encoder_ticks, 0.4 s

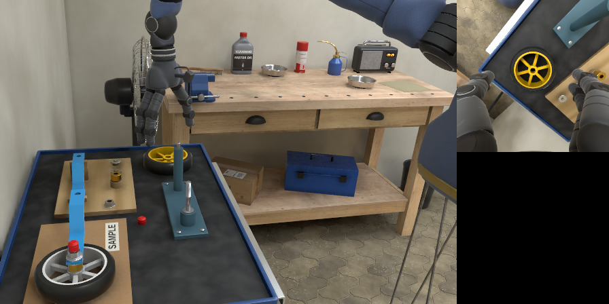R joints 123 54 -127 102 -77 21 95, 730 -435 109, -6 6 -100, 77 63 0, 148, tips 0 -86 177, 15 84 178, -15 84 178. Torso joints 733. Camera 910 666 531, -27 -87 -40, -96 28 5
3442,2661,606,3211,1176,2284,3128,148,0,-86,177,15,84,178,-15,84,178,733

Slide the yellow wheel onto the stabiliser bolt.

3429,2658,585,3244,1205,2204,3100,148,0,-86,177,15,84,178,-15,85,178,734
